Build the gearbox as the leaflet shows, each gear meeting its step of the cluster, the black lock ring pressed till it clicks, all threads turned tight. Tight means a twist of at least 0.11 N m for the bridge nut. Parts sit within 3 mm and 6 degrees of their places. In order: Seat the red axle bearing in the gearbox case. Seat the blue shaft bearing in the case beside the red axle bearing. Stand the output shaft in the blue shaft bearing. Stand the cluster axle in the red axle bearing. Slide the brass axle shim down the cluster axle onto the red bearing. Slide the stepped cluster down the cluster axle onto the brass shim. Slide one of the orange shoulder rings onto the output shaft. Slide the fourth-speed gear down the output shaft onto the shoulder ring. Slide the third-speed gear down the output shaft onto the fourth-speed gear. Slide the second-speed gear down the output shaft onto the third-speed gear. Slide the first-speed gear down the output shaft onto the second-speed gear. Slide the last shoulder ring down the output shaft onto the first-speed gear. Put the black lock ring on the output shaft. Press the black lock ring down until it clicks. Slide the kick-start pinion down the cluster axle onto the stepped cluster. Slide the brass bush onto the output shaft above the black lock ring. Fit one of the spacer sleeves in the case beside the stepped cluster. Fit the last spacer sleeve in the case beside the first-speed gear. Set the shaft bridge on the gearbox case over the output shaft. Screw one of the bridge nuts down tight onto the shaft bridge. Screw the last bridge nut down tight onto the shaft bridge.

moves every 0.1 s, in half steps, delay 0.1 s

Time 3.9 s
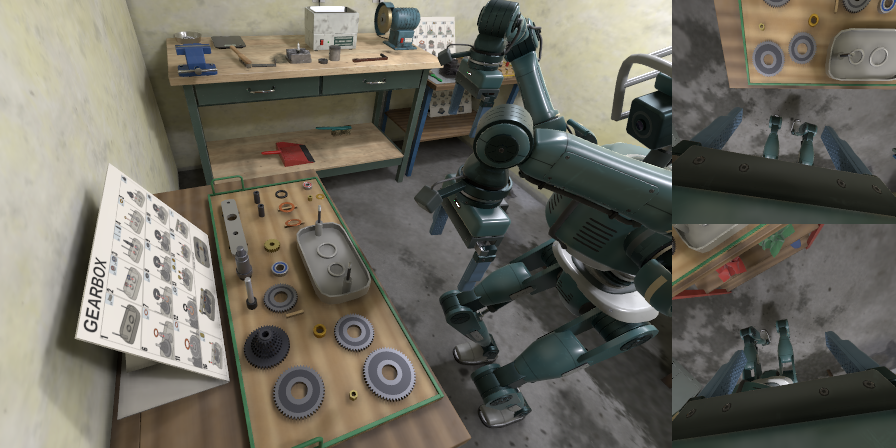C542 R585586438500600500486500599110e628551495 L556598341500600500486500599110e625559315

hold
R500496500 L500496500
R500484500e500484500 L500484500e500484500
R500468500e500466500 L500468500e500466500
R500454500e500456500 L500454500e500456500
R500446500e499454497 L500446500e500456504
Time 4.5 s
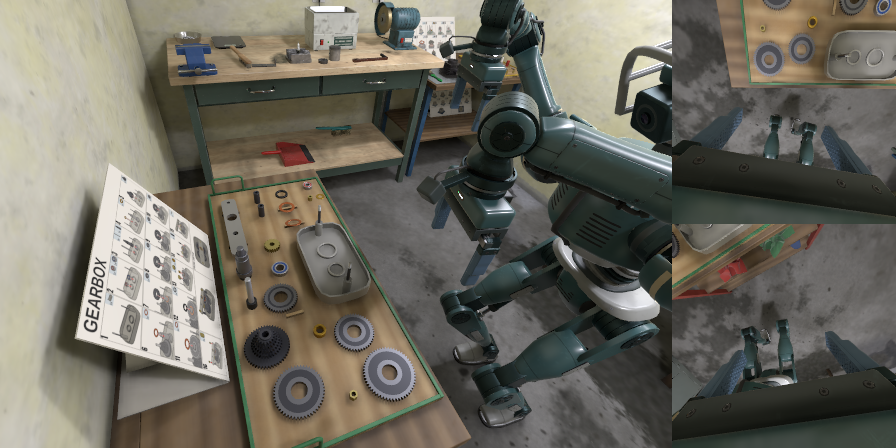C542 R585581438500600500486500599110e628548495 L556593341500600500486500599110e625556315

R500450500e499456497 L500450500e498456504
R500456500e501456498 L500456500e500458500
R500458500e500458500 L500458500e500458500
R500458500e500458500 L500458500e500458500
R500460500e499460502 L500460500e500458500
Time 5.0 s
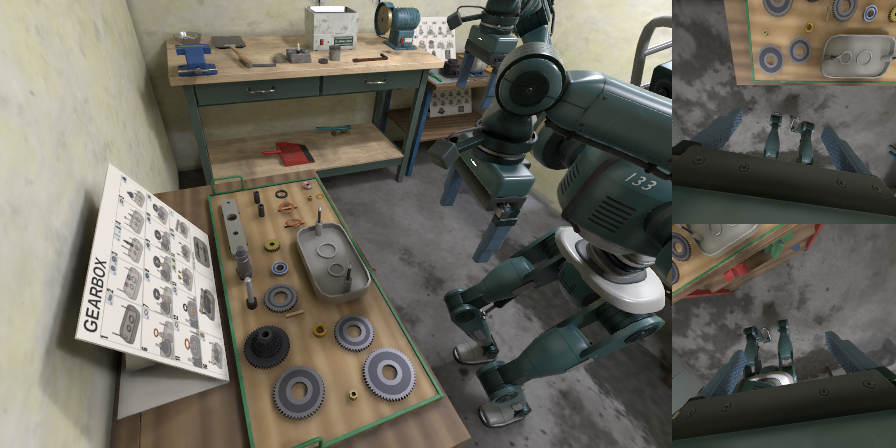C542 R585567438500600500486500599110e628534494 L556579341500600500486500599110e625542315

R500464500e499460502 L500464500e501458498
R500472500e500460504 L500472500e500460496
R500484500e501474503 L500484500e500474496
hold
hold
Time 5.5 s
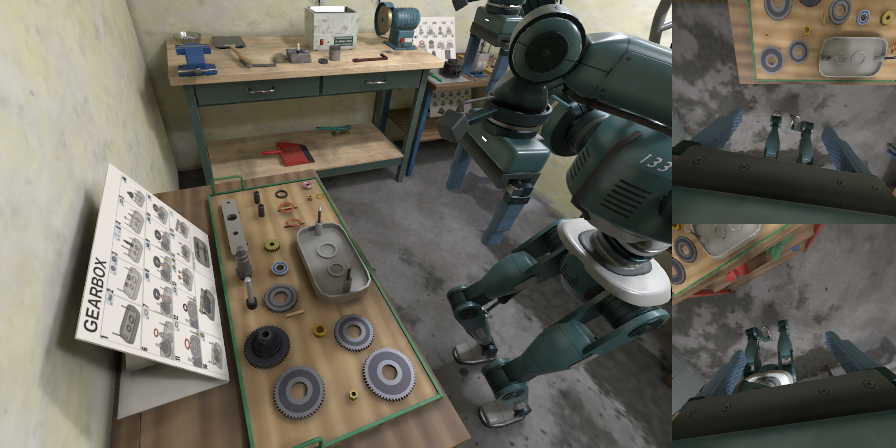C542 R585561438500600500486500599110e628526495 L556574341500600500486500599110e625534315

hold
hold
hold
B504498502
B511493505
B521487509
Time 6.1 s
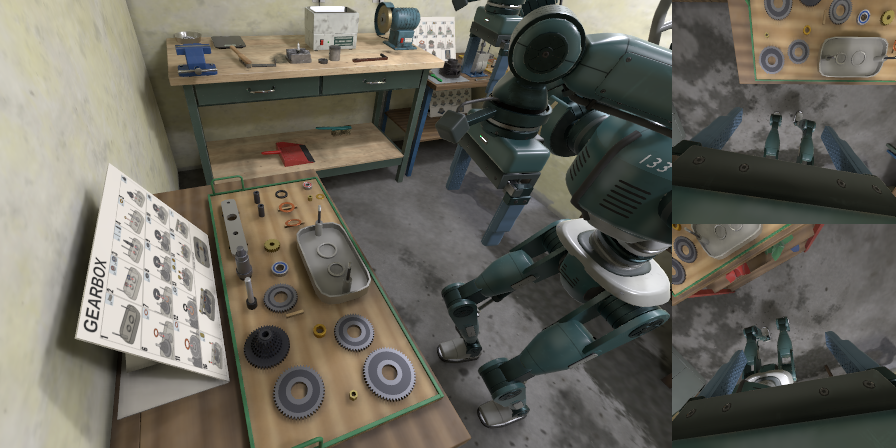C542 R584561438500600500485500599110e628526495 L556573341500600500485500599110e624534315

B531481513
B540476517
B547473521
B552470523
B556467525
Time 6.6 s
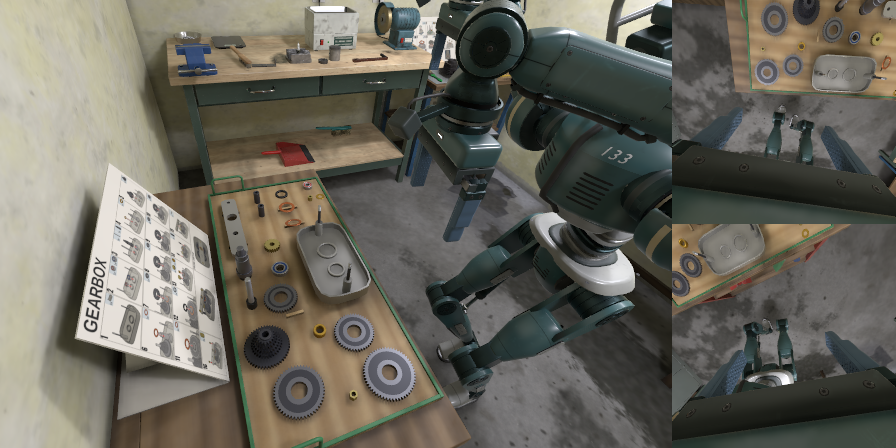C542 R561561440500600500479500598110e596526500 L538573342500600500479500598110e606534320

B558465526
B558466526
B557467525
B554469523
L500500500 B549471521
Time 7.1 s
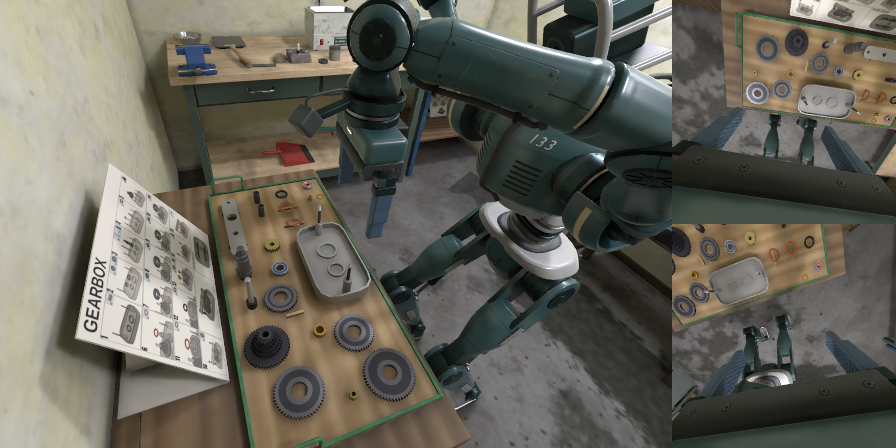C542 R527561442500600500471500596110e562526504 L513573342500600500471500596110e585534325

B543475519
B536479516
B526484512
B516490508
B507495504
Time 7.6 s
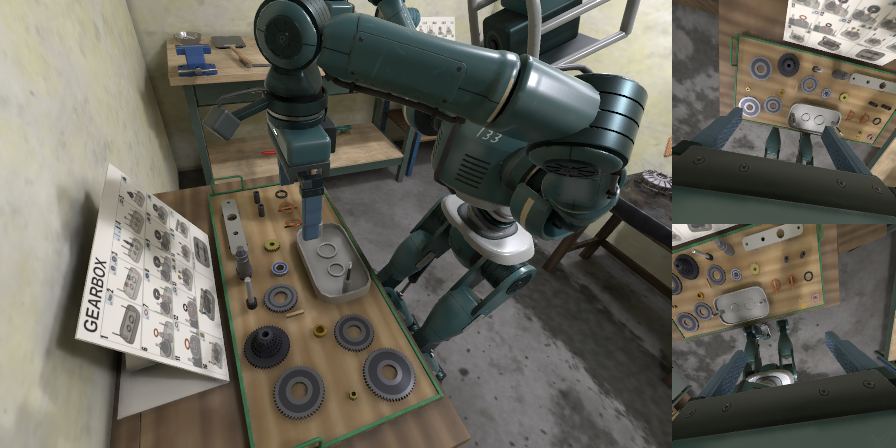C542 R501561440500600500465500594110e532526505 L494574340500600501465500594110e567534328

hold
hold
hold
hold
R502518496500506500500e489510504 L514510507500494500500
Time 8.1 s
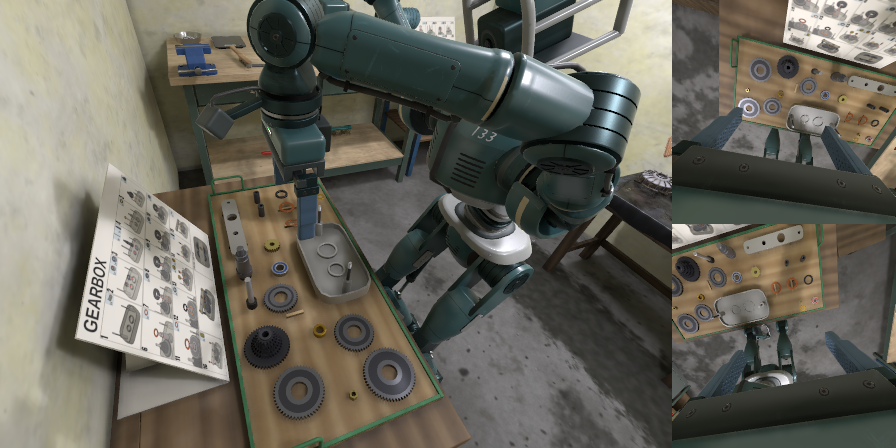C542 R500561440500600500464500593110e530526505 L493573339500600500464500593110e566534328

R507536490500514500500e481518506 L532518516500488500500
R510560485500524500500e481520506 L551530528500482500500
R513578479500530500500e475524505 L565538535500476500500
R513590478500534500500 L576544540500474500500
R513590478498536499500 L576544540502472501500e550498462
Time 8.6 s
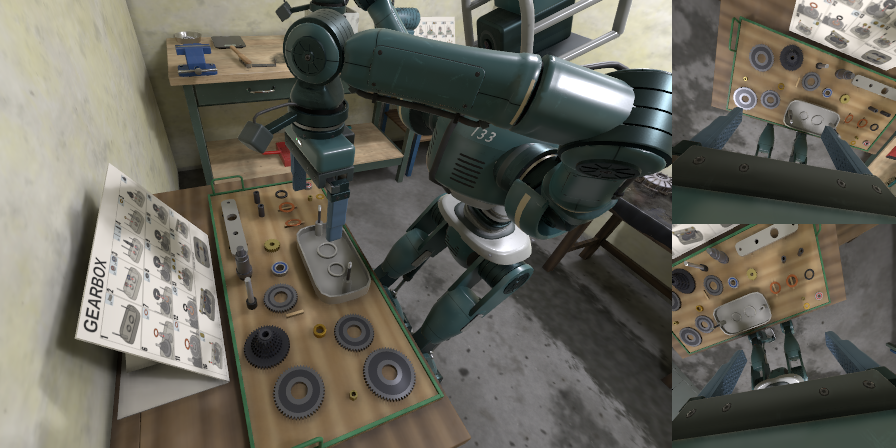C542 R501573437500600500479500598110e525531506 L503580345500600500453500588110e575531323

R513590478500536500500e471522495 L576546540502472501500
R513584478500534500500 L574546539501472498500
R512568481498526499500 L576546540501474498500e536504478
R509548487498518499500 L574544539501474498500e529512474
R504524493500510500500 L560534532502478501500
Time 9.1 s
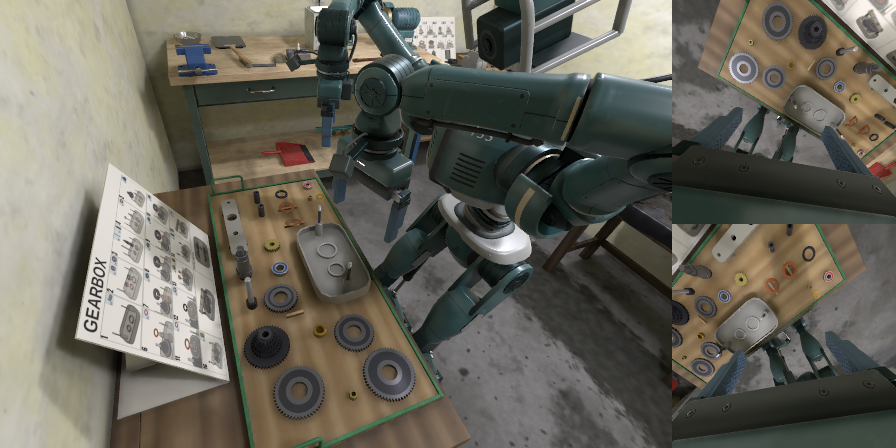C542 R505595431500600500509500600110e519535504 L523592355500600500432500574110e587530316

R501508498 L540524522500484500500
L521512513501492498500
L507504504
hold
hold
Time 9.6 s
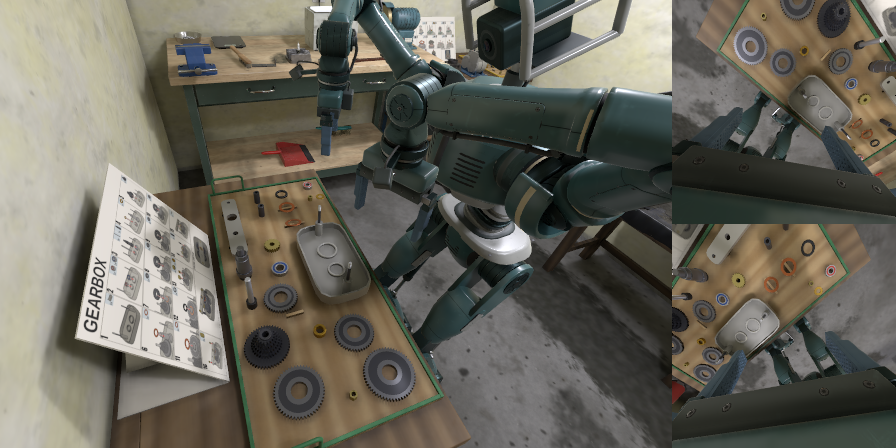C542 R505598430500600500514500599110e518535503 L532598360500600500424500565110e590531314

R495518515500510500460 L485512495500490500460
R487538534500524500460 L467526490500476500460
R480560553500536500460e491546549 L447542485500460500460
R476574566500544500460e488570564 L432554479500448500464e445520508
R475582572500550500460e489590571 L425558476500442500500e437540500
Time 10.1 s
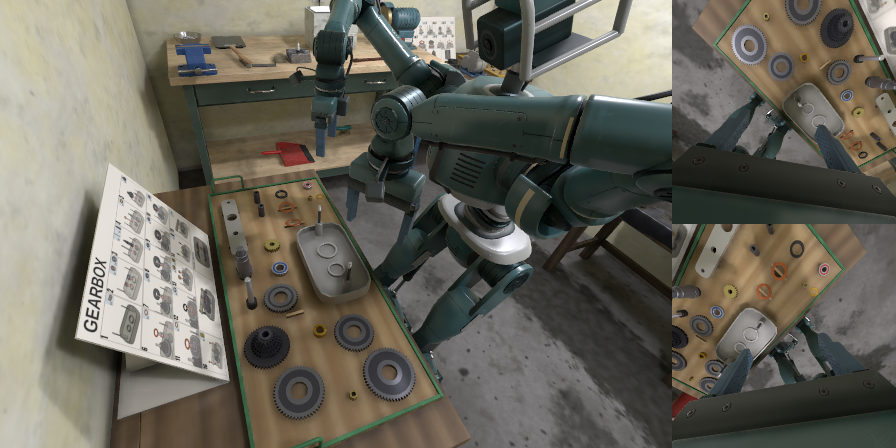C542 R503605437500600500529500596087e518540509 L526603358500600501414500551087e585532315

R474584574500552500465e498594571 L425562476500440500500e436546499
R474582574500550500500e510590565 L425560476499442502500e438546503
R475582572502550501500e519586561 L427560477499442502500e441548506
R475582572502550501500e527580554 L427558477500442500500e445546513
R475582572502550501500e534572548 L429556476500444500500e447552512
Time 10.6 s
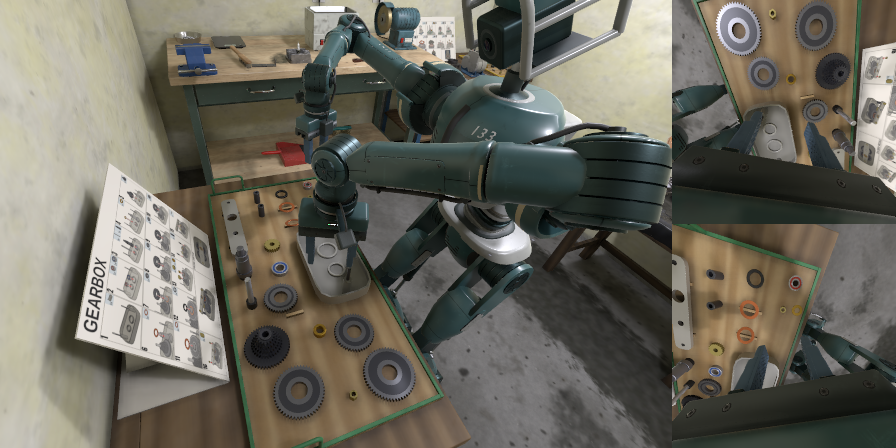C542 R497627456500600500569500573043e518564527 L506619352500600501400500500060e569543316

R476584571500548500500e537562543 L443546480499454502500e457544510
R479586565500544500500e534556535 L458534486499466502500
R485574548501532503500 L479516494499482502500
R491558531502520501500
R496532513500510500500 L498500499
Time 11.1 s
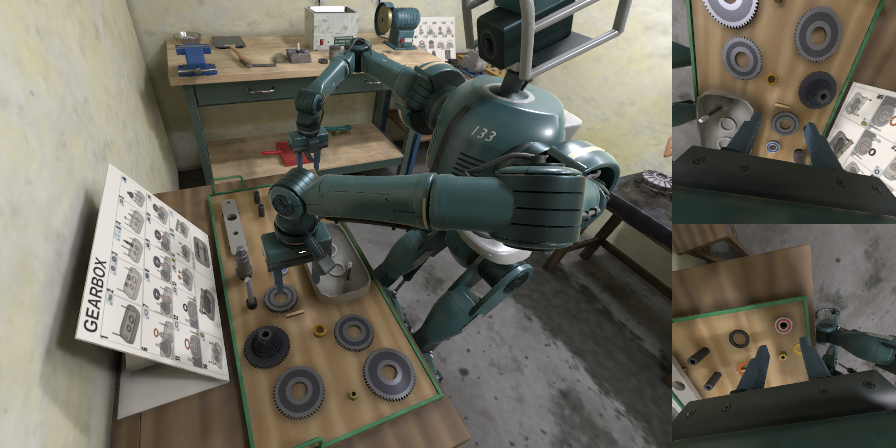C542 R491651474500600500592500538043e527580537 L493629348501600501407501463060e559553319

hold
hold
hold
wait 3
R501498498
hold
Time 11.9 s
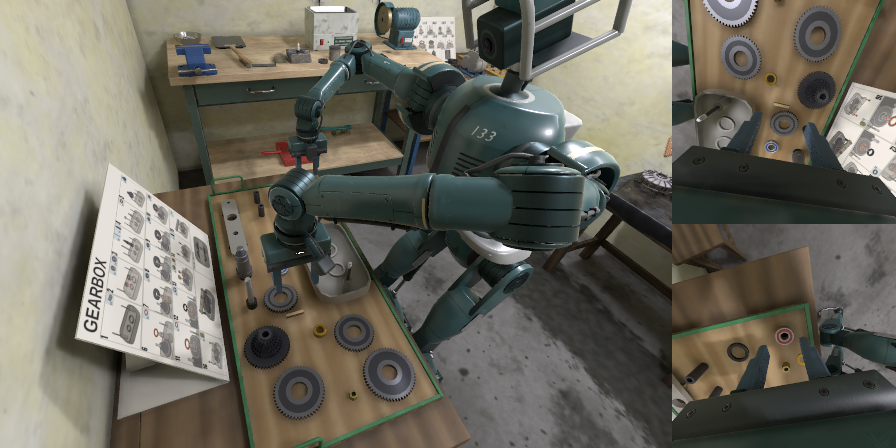C542 R491653475500600500593500536043e527581537 L493629348500600500407500464060e559552319

hold
hold
R500516500500500500503
R501532498
R501540498
R500538500
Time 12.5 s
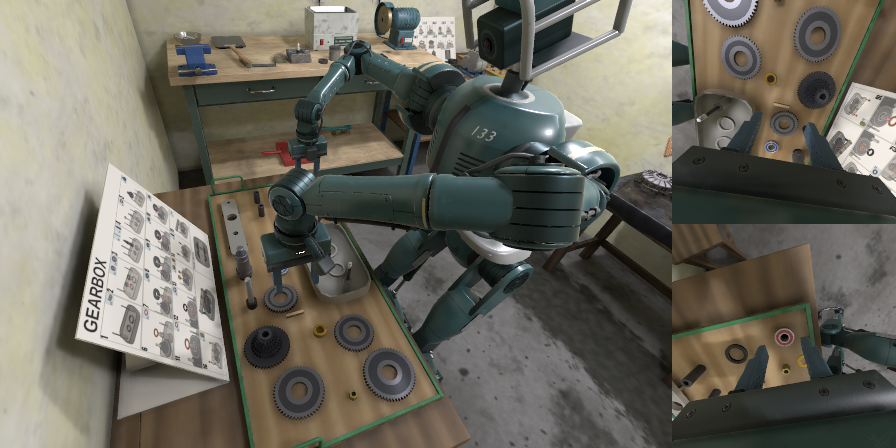C542 R491656474500600500593500536046e526581537 L493629348500600500407500464060e559552319

R500532500
R500526500
R500516500
hold
hold
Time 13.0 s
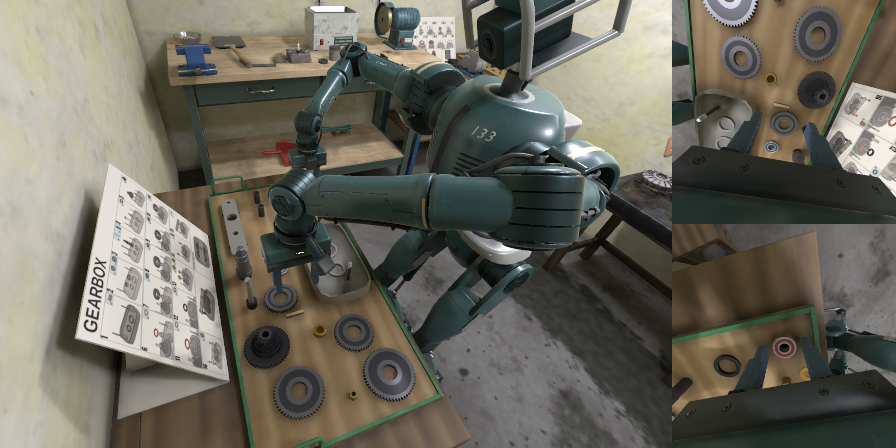C542 R491664474500600500593500536046e524582535 L493629348500600500407500464060e559552319

R502500501500500500460
R502500501500500500460
R500500500500500500460
hold
hold
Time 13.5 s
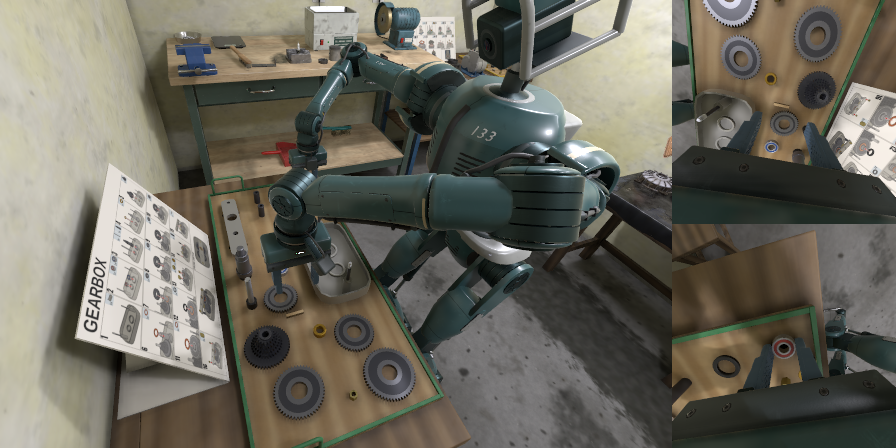C542 R491664474500600500593500536031e524582535 L493629348500600500407500464060e559552319

hold
R501474498
R501448494
R505422480
R509410464
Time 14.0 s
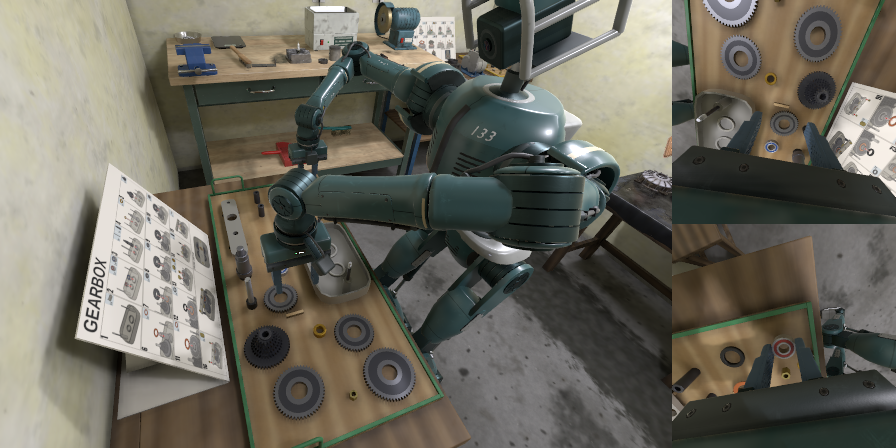C542 R491657473500600500593500536031e525581536 L493629348500600500407500464060e559552319

R514412440
R520428420
R524450407
R528466400
R529476394
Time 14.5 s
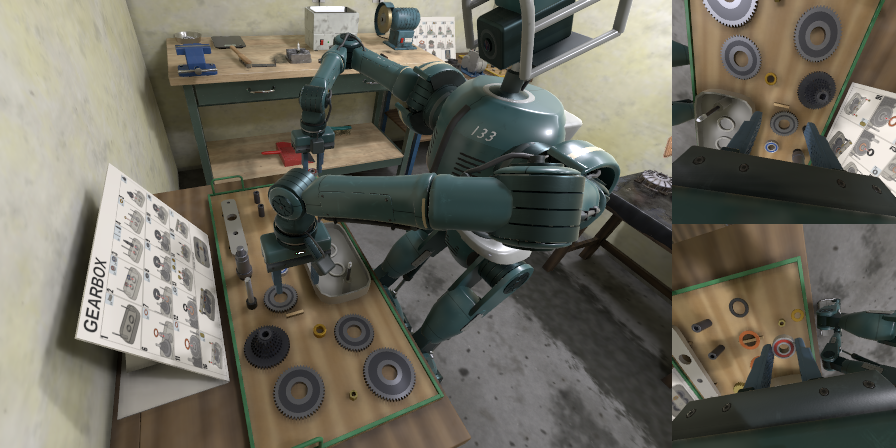C542 R496638455500600501593500536031e516574528 L493629348500600500407500464060e559552319

R528478391
R528480391e446468402
R529480394e456466395
R529480394e464470393
R527480393e471478392
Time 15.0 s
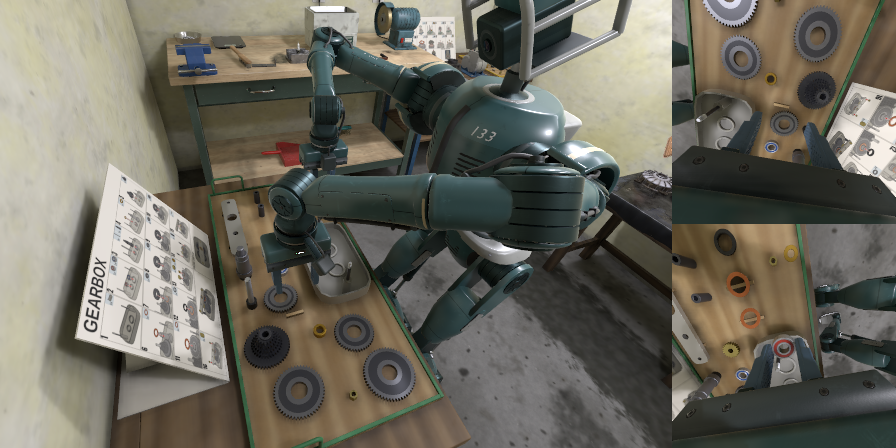C542 R503632426499600501593500536031e501566502 L493629348500600500407500464060e559553319

R527482393e480482392
R529484394e489486392
R529492394e496492391
R527504397e502502394
R521528412e504514408
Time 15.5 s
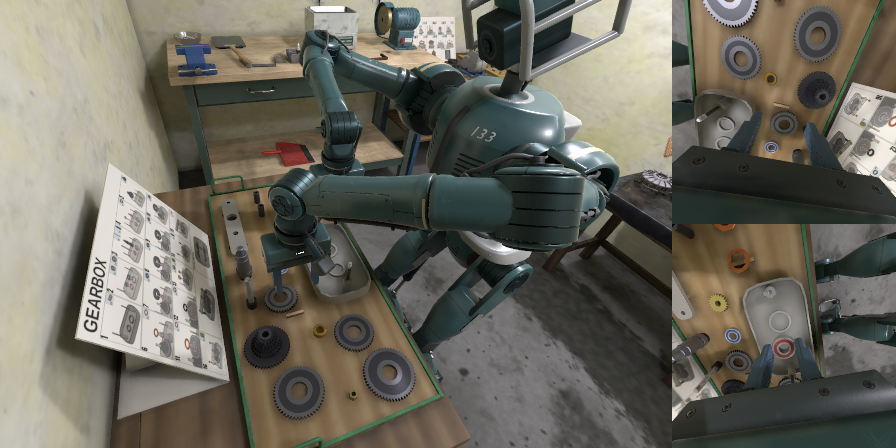C542 R510629395499600501593500536031e497561467 L493629348500600500407500464060e559553319

R518548433
R510562458
R506570474
R501570489
R500570496
